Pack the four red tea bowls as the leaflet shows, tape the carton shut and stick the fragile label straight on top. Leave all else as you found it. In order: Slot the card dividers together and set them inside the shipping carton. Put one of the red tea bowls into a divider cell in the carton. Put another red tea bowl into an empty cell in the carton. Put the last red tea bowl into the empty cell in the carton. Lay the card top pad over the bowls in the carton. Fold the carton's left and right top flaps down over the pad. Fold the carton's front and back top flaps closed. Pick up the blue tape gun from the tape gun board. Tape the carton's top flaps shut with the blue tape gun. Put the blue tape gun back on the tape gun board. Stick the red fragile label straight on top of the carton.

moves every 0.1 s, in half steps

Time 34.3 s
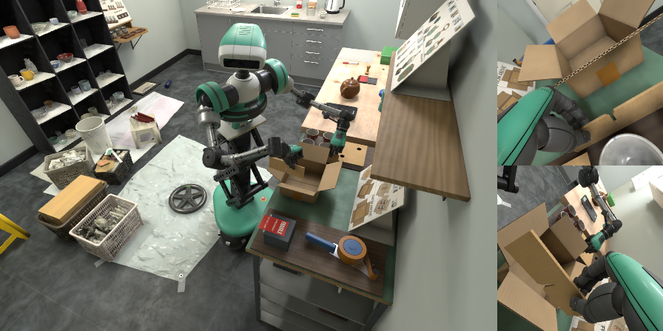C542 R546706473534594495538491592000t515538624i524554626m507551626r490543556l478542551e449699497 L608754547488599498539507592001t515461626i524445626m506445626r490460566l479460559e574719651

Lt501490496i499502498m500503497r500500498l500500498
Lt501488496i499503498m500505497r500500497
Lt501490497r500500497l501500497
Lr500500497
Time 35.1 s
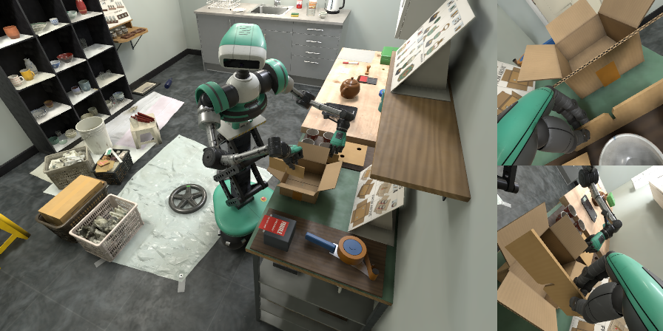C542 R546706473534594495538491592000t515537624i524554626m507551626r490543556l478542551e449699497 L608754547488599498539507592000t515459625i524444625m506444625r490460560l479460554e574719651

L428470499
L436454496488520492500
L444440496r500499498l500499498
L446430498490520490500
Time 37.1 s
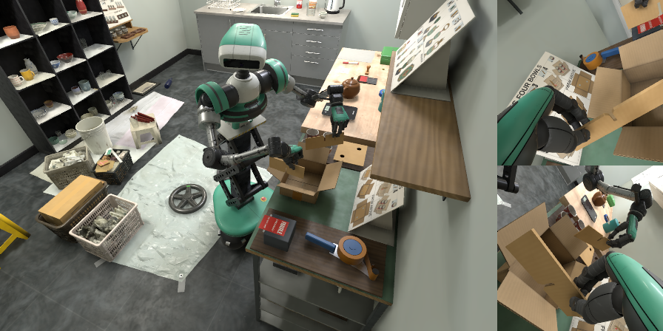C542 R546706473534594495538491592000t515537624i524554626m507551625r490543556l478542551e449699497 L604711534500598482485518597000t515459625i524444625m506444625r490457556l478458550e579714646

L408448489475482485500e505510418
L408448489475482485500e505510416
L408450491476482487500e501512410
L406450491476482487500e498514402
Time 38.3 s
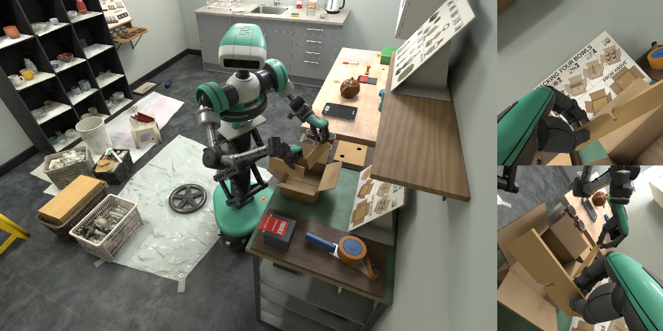C542 R546706473534594495538491592000t515537624i524554626m507551625r490543556l478542551e449699496 L585712521525593473425536555000t515459625i524444625m506444625r490457556l478458550e569726623

L418472495480482495500
L420478495482484497500e477494423
L422488497486490503500
L422502501490496508500
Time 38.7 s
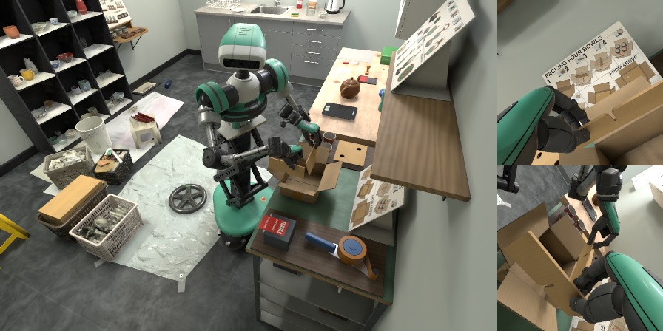C542 R546706473534594495538491592000t515537624i524553626m507551625r490543556l478542551e449699497 L576717519529593476415536538000t515459625i524444625m506444625r490457556l478458550e563728614

L422520505494502514500
L424528507495508516500
L442506506494510512500
L462478507
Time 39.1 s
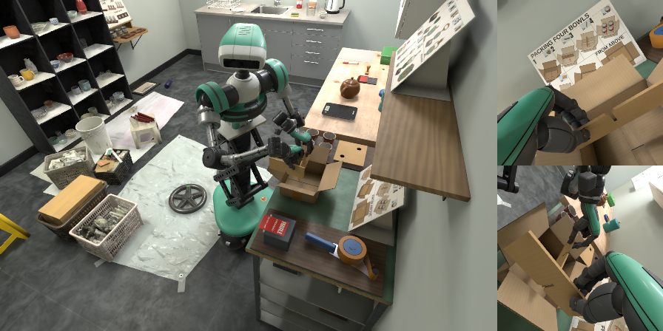C542 R546706473534594495538491592000t515537624i524553626m507551625r490543556l478542551e449699497 L566729519519596481411525538000t515459625i524444625m506444625r490457556l478458550e556732614

hold
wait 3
L472458505
hold
hold
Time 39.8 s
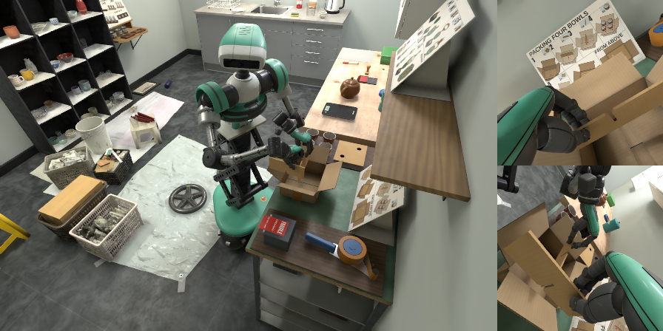C542 R546706473534594495538491592000t515537624i524553626m507551625r490543556l478542551e449699497 L566729519518597482410524538000t515459625i524444625m506444625r490457556l478458550e556733614

L482472497490510510500
L492486490493514524500
L492494490491514526500
R508426604473474479500 L488496492487512520500
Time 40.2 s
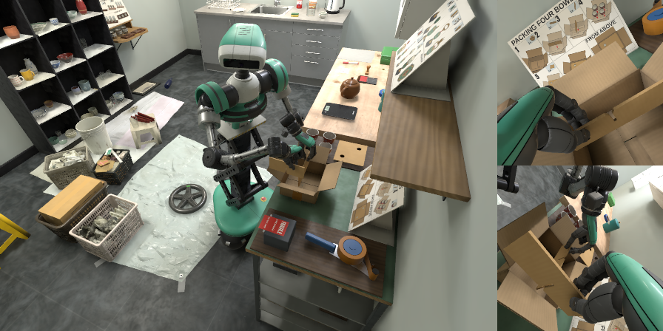C542 R546706473534594495538491592000t515537624i524553626m507551625r490543556l478542551e449699497 L569735517503599486409508540000t515459625i524444625m506444625r490457556l478458550e555733615

R534438619471470479500 L480500493486510507500e507486468
R563450638471464479500 L474502497484510499500e509486470
R579454651471462477500 L470500497
R576450657471464475500 L470496495
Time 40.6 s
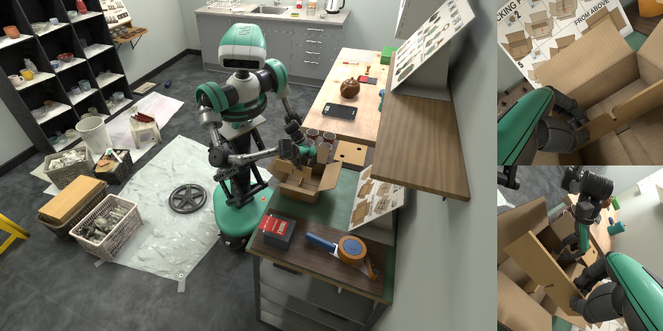C542 R557713479533594496533493594000t515537624i524553626m507551625r490543556l478542551e457700499 L570748516497599489409502541000t515459625i524444625m506444625r490457556l478458550e554735620

R564448662473468473500t500509497i499497498m499496498 L470482493
R554446668477470471500 L470468493
R546442672481474469500 L468454493
R540436672
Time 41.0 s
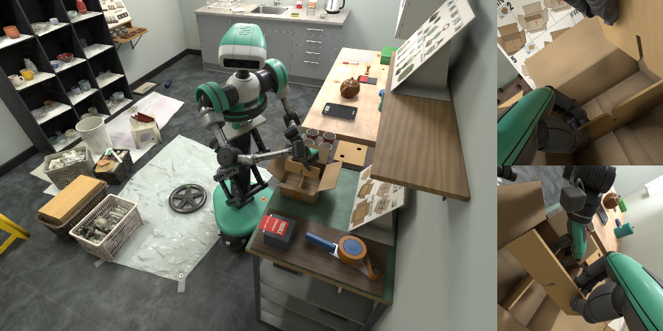C542 R568725491532595496529494595000t515538624i524554625m506552626r490543556l478542551e465704504 L571754516498599488409503541000t515459625i524445625m506445625r490457556l478458550e553736622

R530426663483476469500
R523412651
R513398631
hold
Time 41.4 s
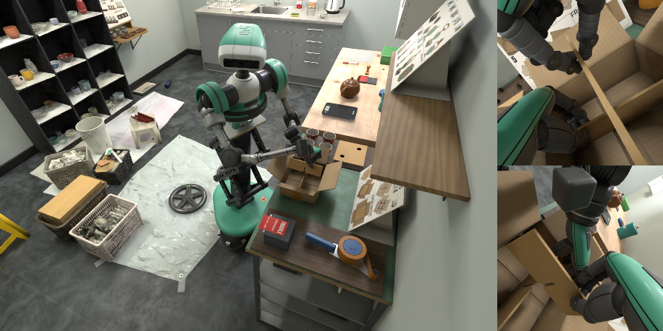C542 R574731501532595495529495595000t515538624i524554625m506552626r490543556l478542551e467708508 L571754516498599488409503541000t515459625i524445625m506445625r490457556l478458550e552736623

hold
hold
hold
hold
R500384600 L468444493t501490496i499504499m500504499
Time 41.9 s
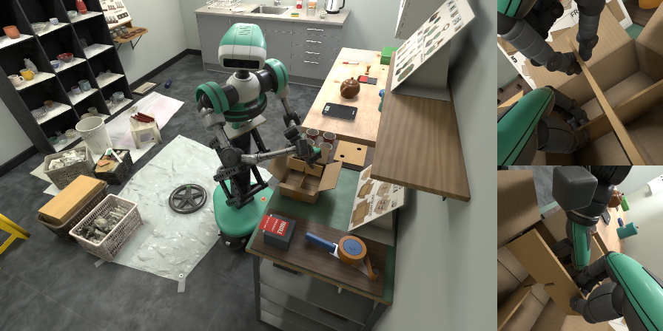C542 R574732501532595495530495595000t515538624i524554625m506552626r490543556l478542551e467708508 L571754516498599488409503541000t515459625i524445625m506445625r490457556l478458550e552736623

hold
hold
hold
R502394606483474465500
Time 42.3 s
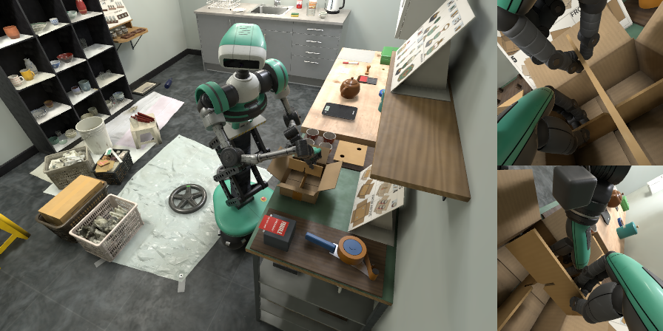C542 R573732501532595495530495595000t515538624i524554625m506552626r490543556l478542551e467708507 L571754516498599488409503541000t515459624i524444625m507444625r490457556l478458550e552736623

R502404610481474463500
R504408610
R504406608481476465500
R506408604483476465500
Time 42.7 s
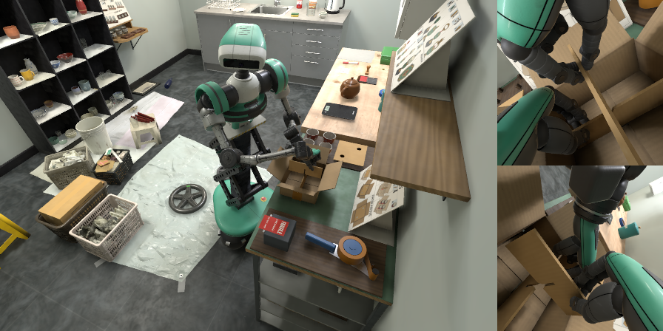C542 R574736502535594493529496596000t515538624i524554625m506552626r490543556l478542551e466710509 L571754516498599488409503541000t515459624i524444625m507444626r490457556l478458550e552736623

R506412600
R508414598487474468500
R510414598
R512416599487476466500
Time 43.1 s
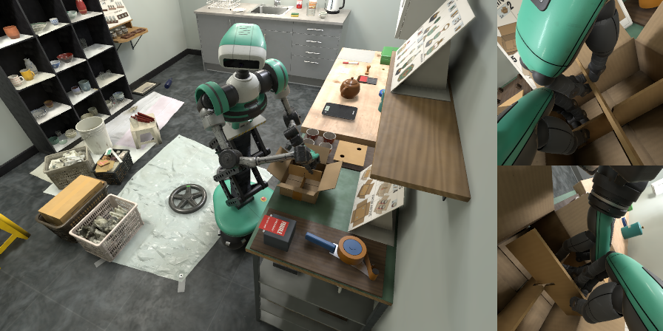C542 R574743502535593493528496596000t515538624i524554625m506552626r490543556l478542551e465713510 L571755516498599488409503541000t515458624i524444625m507444626r490457556l478458550e552736623

R516416599
R518414599
R522410601487474466500
R524402601
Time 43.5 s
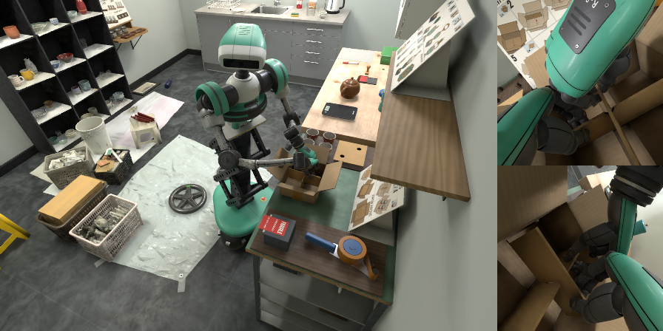C542 R574752502536593494529495596000t515537624i524554625m506550625r490543556l478542551e464716512 L571755517498599488409502540000t516458624i523444625m507444626r490457556l478458550e552737623

R526390603t499507498i500497499m500498499
R526378603t500502499i500499500m500500499
Rt500499500i500501500m500501500 Lt500492498m499505498
Ri500501500m500502500
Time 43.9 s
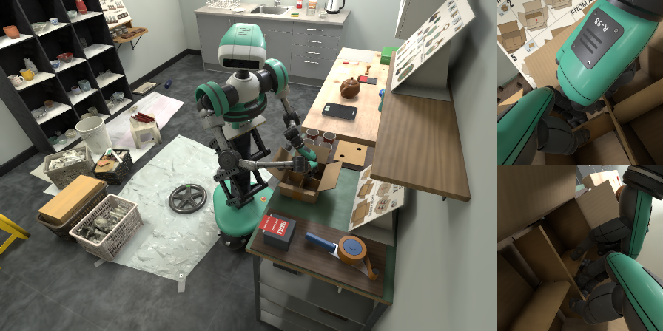C542 R574755502535593494529495596002t515535625i524554625m506550625r490543556l478542551e464716512 L571755517498599489408502540000t516459624i523444625m506444626r490457556l478458550e552737623

Rt500499500i500502500m500504500
R528362601t500499500i500503500m500505500
Rt500495500i500506500m500511501r500499501l500499501
Rt500495499m500515501r500500503l500498504 Lt499491497
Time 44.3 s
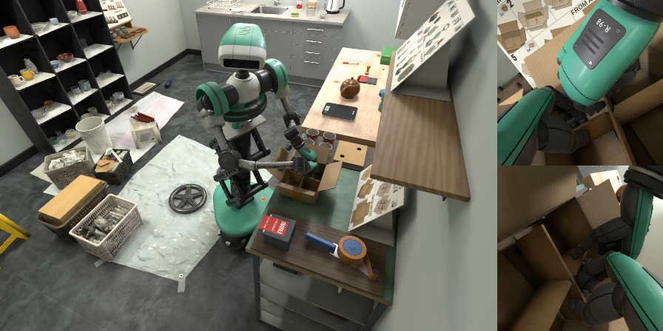C542 R574756502535593494529495596006t515533625i524558625m505551624r490543556l478541551e464716512 L571755517498599489408502540000t516459625i523445625m506444625r490457556l478458550e552737623

Ri500504500m501517501r500498506l500499503
Rt500501500m501517502r500499503l501499505
Rm502517503r500497504 L464438487480512497500t500490496
Rm502517503r500498503l501499504
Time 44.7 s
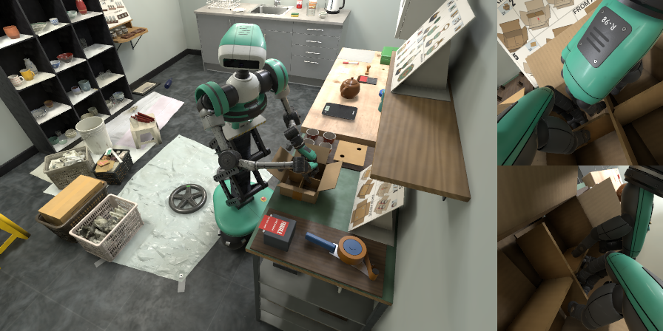C542 R574756501535593493530496595013t515531624i524562625m506556623r490541562l479539557e464716512 L572755517498599488408503539000t515460625i523446625m506445625r490457556l478458550e552737624

Rm502517503r500499503l500500502
Rm502518503 L463436485
Rm502518503r500501501l500500501
R526354609m502519503r500501501
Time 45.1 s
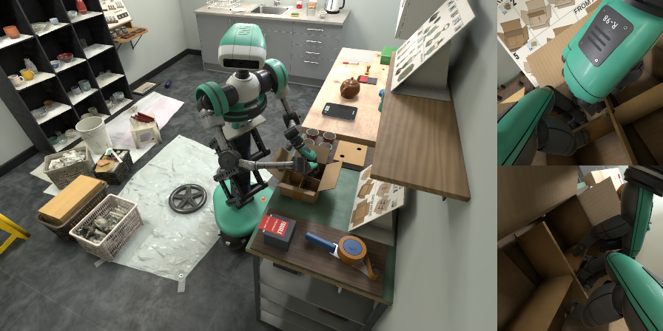C542 R574756501535593493530496595014t515532624i524562625m506559624r490540565l479539559e464716512 L572755517498599488408503539000t515461625i522447625m506446625r490457556l478458550e552737624

R522336609
R518314607487472466500m501519503r500500501 Lt501491498m500502499
R512300601m501517503 Lt500497500i500501500m500501500
R507294594485474465500m500513502 Lt500501500i500501500m500500499
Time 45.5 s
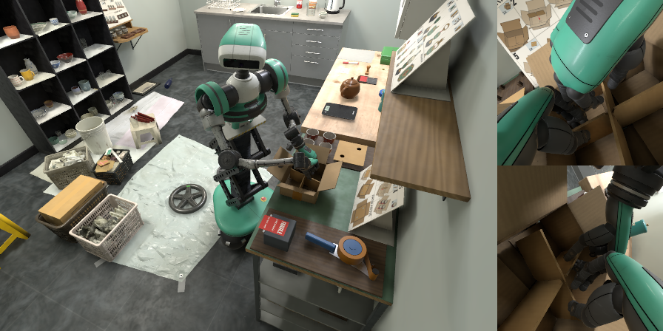C542 R573748501535594494529496596020t515532624i524562625m508571626r490540566l479539560e464714511 L572755517498599488408503539000t515460625i523445625m506445625r490457556l478458550e552737624

R501288582483474467500m499506501 Lt500502500i499500500m500499500
R493286576483474467500m499502501 Lt500502499i499499499m500498499
R477300571483478469500m499491499e559418482 Lt500502499i500498499m500497500
R464318569483484469500t500496500i500503500m499491498 L468432493t500506500i500494500m500495501r500501501l500501501
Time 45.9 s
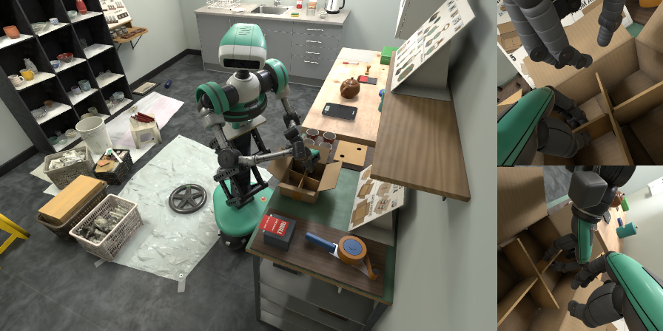C542 R570729496535593493530496595021t515532624i524562625m507573627r490540566l479539560e464708506 L571755516497599488409502541005t515463624i522444624m506443624r490457556l478458550e552737623

R446344566485490471500m499493498 L468410495t500508500i501492501m500493501r500501502l501503503
R432372566489494472500t500496500i500504500 L470386499t500506500r500502506l500501504
R418396559491500474500t500495500i500505500m500502500 L472370507482512495500r500501504l500500505
R410410555491504474500t500497500i500503500m500502500 L471364517482516493500i501499500l501501505
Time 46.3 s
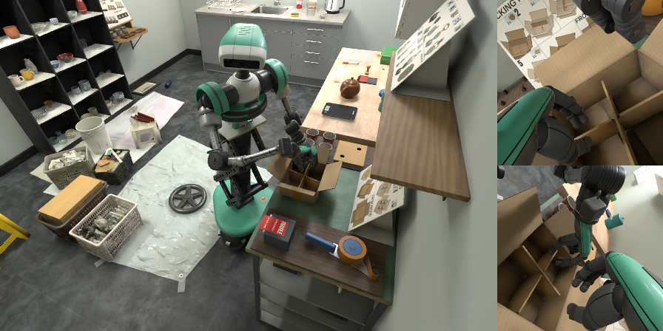C542 R557720488535593492543491590025t515527624i524567625m506567626r490540566l479539560e451708502 L571746517497599489409502541019t515471624i523437625m506436625r490459561l478460555e554735620

R406420553491504476500t500494500i500506500m500506500 L473360525482520493500r500502503e540460435
R406426551491506478500t500498500i500502500m500502500 L477360531482524491500t500502500i500497500m500498500r500502503l501501503
R408432547491508480500t500494500i500506500m500506500 L473374527482534491500r500501503
R408438543491508480500t500498500i500502500m500501500 L469392519482544489500t500502500m500498500
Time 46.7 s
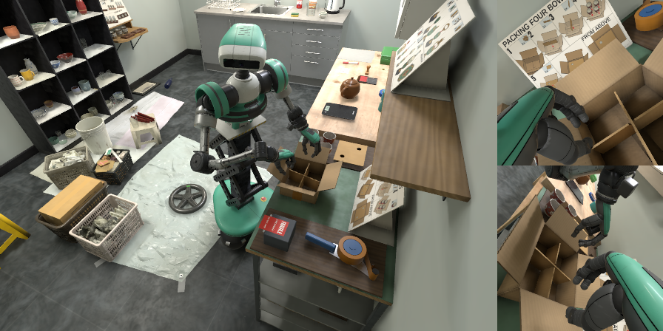C542 R537718480535593492563483576035t515522624i524572625m506572626r490540566l479539560e430712503 L573729522497599489414503551023t515472624i523434625m506435625r490461564l479461559e560731618

R408442541493510482500t500493500i500507500m500506500 L466406513484550487500t500506500i500494500m500494500r500499501
R404462541499512486500t500498500i500502500m500501500 L464416511484554487500t500502500i500498500m500498500r500499501
R401482538502514490500t500494500i500506500m500506500 L460422509484558487500t500506500i500494500m500494500r500499501
R391486524504520492500t500498500i500501500m500502500e499516514 L458426508485560485500t500502500i500498500m500498500
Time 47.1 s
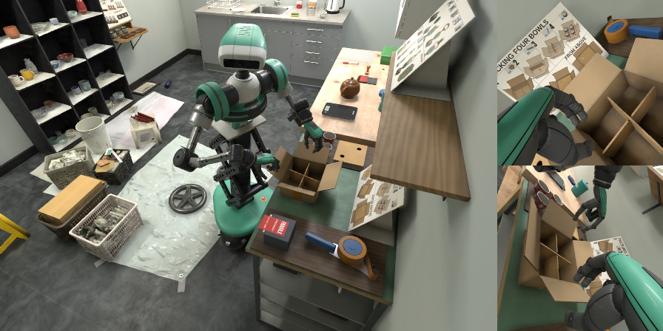C542 R518716472535593491578476558045t515517624i524577625m506577626r490540566l479539560e409712509 L574722522496600492434503575031t515476624i523430625m506430626r490460565l479461560e565728619

R379488514506526494500t500493500i500506500m500507500e505524516 L456428506483562485500t500507500i500493500m500493500r500500501
R370484501506532492500t500498500i500501500m500502500e503520514 L454430506483564485500t500502500i500499500m500498500
R362476489502536490500t500494500i500506500m500506500e496508508 L452434506483566483500t500506500i500494500m500494500
R359462479500538488500t500498500i500502500m500502500e492492500 L450434506483566483500t501502500i500499500m500498500
